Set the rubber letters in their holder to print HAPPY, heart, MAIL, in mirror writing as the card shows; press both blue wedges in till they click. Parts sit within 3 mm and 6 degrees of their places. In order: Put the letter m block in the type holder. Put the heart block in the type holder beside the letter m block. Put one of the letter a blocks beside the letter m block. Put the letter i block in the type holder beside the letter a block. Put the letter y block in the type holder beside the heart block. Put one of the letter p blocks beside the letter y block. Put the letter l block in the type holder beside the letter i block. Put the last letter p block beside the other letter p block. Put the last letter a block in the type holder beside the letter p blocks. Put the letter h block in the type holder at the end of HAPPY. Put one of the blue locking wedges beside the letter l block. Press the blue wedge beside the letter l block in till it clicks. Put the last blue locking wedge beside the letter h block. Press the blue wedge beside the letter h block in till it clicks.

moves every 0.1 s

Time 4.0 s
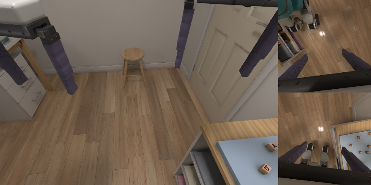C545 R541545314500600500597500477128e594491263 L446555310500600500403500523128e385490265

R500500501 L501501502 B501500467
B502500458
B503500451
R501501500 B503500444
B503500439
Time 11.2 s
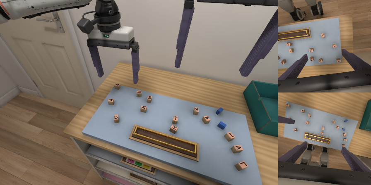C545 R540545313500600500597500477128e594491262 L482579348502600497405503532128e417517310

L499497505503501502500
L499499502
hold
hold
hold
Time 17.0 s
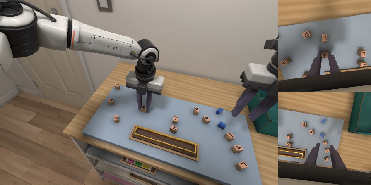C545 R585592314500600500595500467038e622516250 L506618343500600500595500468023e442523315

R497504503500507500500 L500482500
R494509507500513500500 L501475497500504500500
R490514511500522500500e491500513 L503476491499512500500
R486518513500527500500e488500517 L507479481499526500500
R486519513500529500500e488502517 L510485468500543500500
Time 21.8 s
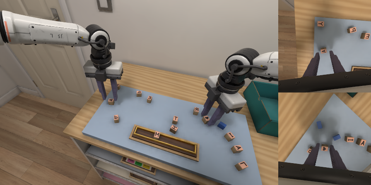C545 R570618329500600500519500402038e607523269 L469611352501600499599499490038e412520309

hold
hold
R500501500
hold
hold
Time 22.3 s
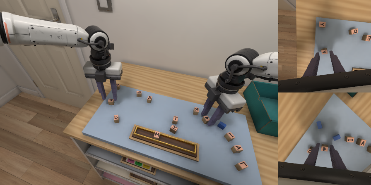C545 R570618329500600500519500402038e607524269 L469612352501600500600500491038e412520309

hold
hold
R500501500500500500476
hold
R500500500
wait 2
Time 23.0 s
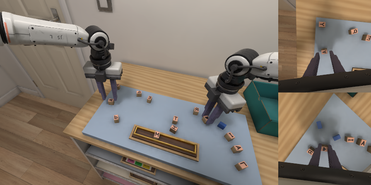C545 R570618329500600500519500402023e607524269 L469611352501600500600500491038e412520309

hold
R500494500
R500483500
R495475498500502500500
R488475494500504500500
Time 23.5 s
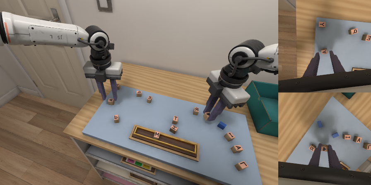C545 R569611328500600500517500401023e608521268 L469611352501600500600500491038e412520309

R474479487500508500500
R456482479500514500500
R445488474499518500500e480481509
R441495472499519501500e475483512
R442500472500519501500
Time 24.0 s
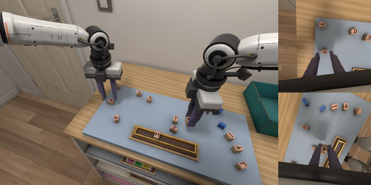C545 R543604316501600500488500401023e600512271 L469612352500600500600500491038e412520309

R442503472500519501500
R451505476500516501500
R466507484500511501500
R481506492499506501500
R493503497
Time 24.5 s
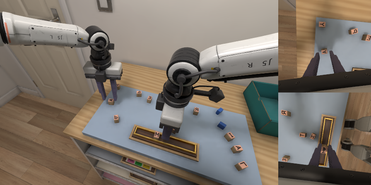C545 R523607307500600500467500406023e586509278 L469612352500600500600500491038e412520309

R499501499
hold
hold
R499507501501500500500 L500508500
R499514502 L500515501500499500500
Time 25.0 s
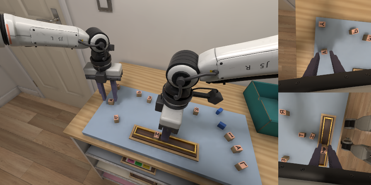C545 R523609307500600500467500406023e586510278 L469614352500600500600500491038e412521309

R499517502 L500516501
R500515501 L501512500
R498510500
R496506502 L500502500
hold
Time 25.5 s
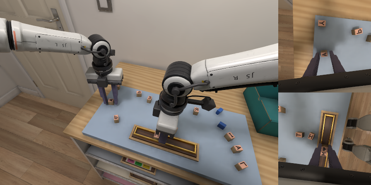C545 R522615307500600500467500405023e584514280 L469618352500600500600500491038e413523310

hold
R500500500
hold
R500500500500500500515 L500500500500500500476
hold
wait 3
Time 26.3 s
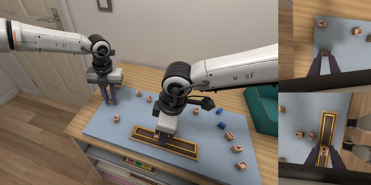C545 R522615307500600500467500406038e584514280 L469618352500600500600500491023e413523310

hold
R500498500 L500498500
R500491500e499493498 L500488500
R501483500e501488495 L501478499500501500500
R508483500500497500500 L505475494499507501500e501486497
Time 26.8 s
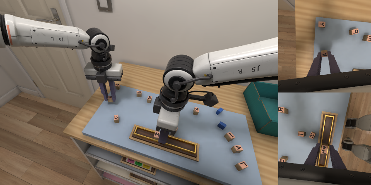C545 R523610307500600501468500405038e584511279 L470612352501600500599499490023e413521309

R519488501500494500500 L513476487499516501500e504486498
R537492502500489500500 L526480476500531500500e507488500
R553494502500484500500 L536485465500545500500e512491502
R560496502500482500500 L540490461500551500500e517494504
R561499502499482499500 L541496460499551500500e521498506
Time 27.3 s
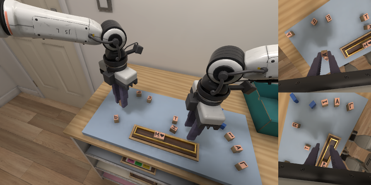C545 R547606308499600501493501400038e602510269 L486603336500600501567501426023e418515310

R560500503499482499500 L541499460499551500500e525499507
R560501503500481499500 L540502460499551499500e528501507
R561504502500481499500 L540503460499551499500
R557506502500482499500 L539504462499549499500
R543511502500487499500 L530506471500537500500
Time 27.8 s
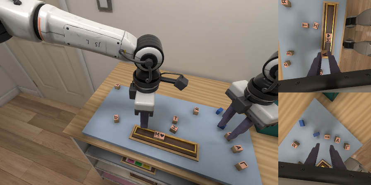C545 R579608310500600501526501404038e620516253 L508605315500600500481500402023e434516313

R527514501500492499500 L518508482500522500500
R512510501 L507505492499510499500
L502502498
R500500500500500500500 L500500500
L500500500500500500500
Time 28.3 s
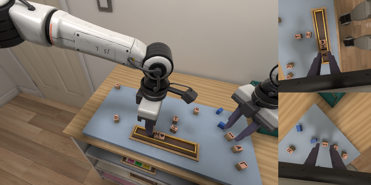C545 R584612310500600500531500405038e623519250 L511606311500600499467499405023e439518314

hold
hold
hold
R499499501
hold
R499499501
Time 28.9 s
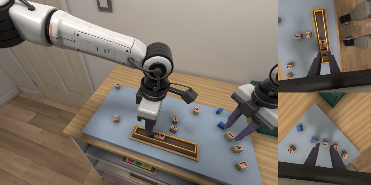C545 R583611310500600500531500405038e623519250 L511606311500600499467499406023e439518314

hold
hold
hold
R501508499500501500500 L500507500
R501515499 L500514500
R501516499500501500500e498502504 L500517500
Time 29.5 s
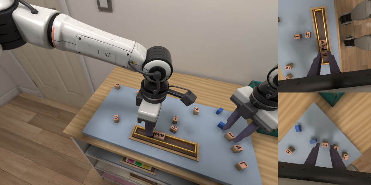C545 R583614310500600500530500405038e623520251 L511609312500600499467499406023e439519314

R500512500e498501504 L500515500
R499506500 L502510499501500500500
L504506498
R500501500 L503503499
hold
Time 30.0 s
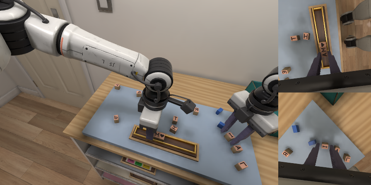C545 R583618310500600500530500404038e622521252 L512615311500600500467500406023e441522315

R500500500
hold
R500499500500500500476 L500500500500500500515
hold
R500500500
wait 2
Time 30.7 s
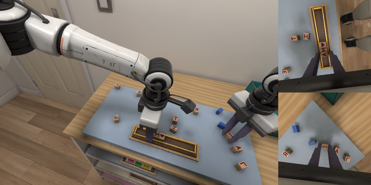C545 R583618310500600500530500405023e622521252 L512615311500600500467500406038e441522315

hold
R500498500 L500498500
R500488500 L500491500
R499478500 L499483501500501500500
R491475500500502500500 L495483507500505500500
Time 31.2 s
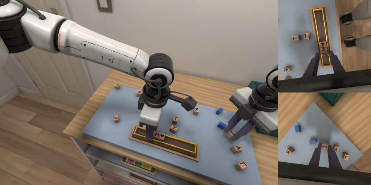C545 R583613310500600501530501404023e622519251 L512611311500600500467500406038e440520315

R481477501499505500500 L490487517500511500500
R462480502499509500500 L481492534500522500500
R445484502500513500500e474483526 L473495548499531500500
R437489502500514500500 L469496554499535500500
R437495502500514500500 L468497554500536500500
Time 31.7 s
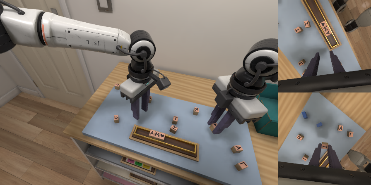C545 R561603310501600500512500401023e612511261 L501606331500600499430499429038e430522314

R438499502500515501500 L469499554501536500500
R438500502500515501500e457493529 L469500554501536500500e491506499
R438501502500515501500 L469501554501537500500
R438503502500515501500 L468503554501537500500
R438505502500515501500 L469505554501536500500
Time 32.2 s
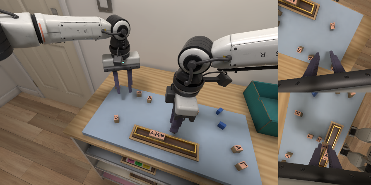C545 R527603312500600499483499401023e587509277 L484606360500600499401500489038e426527314

R441505503501514500500 L471506552501535500500
R455506502501510500500 L477511539501527501500
R473507501501506501500 L487515524501517501500
R489505501 L496510512502508501500
R497502500500501501500 L500503504
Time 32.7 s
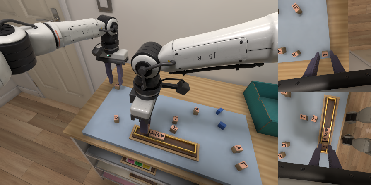C545 R506607312500600500468500405023e570512283 L473611378500600499405500530038e433534316

hold
hold
hold
hold
R501500500
R502500500
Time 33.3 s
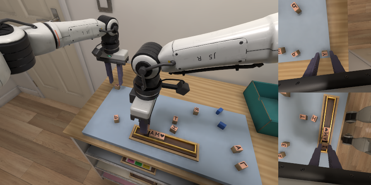C545 R506607312500600500467500406023e570512283 L473611378499600500405499530038e433534316

hold
hold
hold
R499507501 L500508500
R498514501e494504502 L500515500500501499500
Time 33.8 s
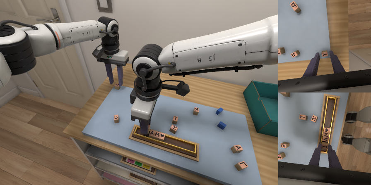C545 R506609313500600500467500406023e570512283 L473613378500600500405500530038e433535316

R499517501 L500516500
R500515500 L500512500
R502511499501500500500 L501507500
R504506499
R503502499
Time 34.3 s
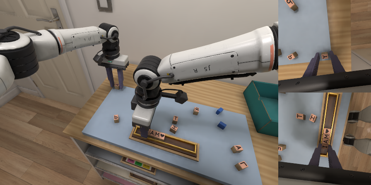C545 R507614312500600501467500406023e569514284 L473618378500600500405500531038e433537316

R502501499
hold
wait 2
R501501500499500500515 L500500500500500500476
hold
hold
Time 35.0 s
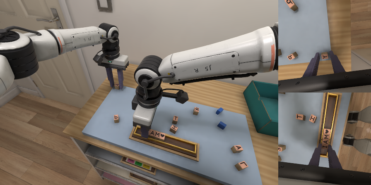C545 R508614312500600500467500406023e570515284 L473618378500600500405500531038e433537316

hold
R500501500
hold
R499495500 L500493500
R500486500 L500482500
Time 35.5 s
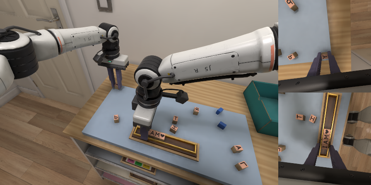C545 R507614312500600500467500406038e569514284 L473617378500600500405500531023e433537316

R505482498501496500500 L503475496500497500500
R513485495501490500500 L508475490499493500500
R528490490500477500500 L517479477499486500500
R546493484499462499500 L528482463500477500500e490481498
R558494479499452499500 L536487453500472501500e494481497
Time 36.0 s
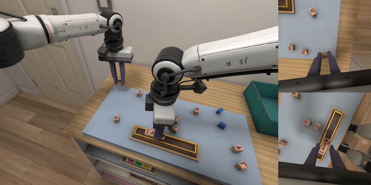C545 R520607308500600500501500400038e583510279 L481605369500600501400500510023e428528315

R561496477499449500500 L538492449499470500500e500485498
R561498476499449500500 L538496449499469500500
R561499477499449499500e554505461 L538498450499469500500
R562500477499449499500e550506456 L539499450499469499500
R562502477499449499500e547510451 L538500450499469499500
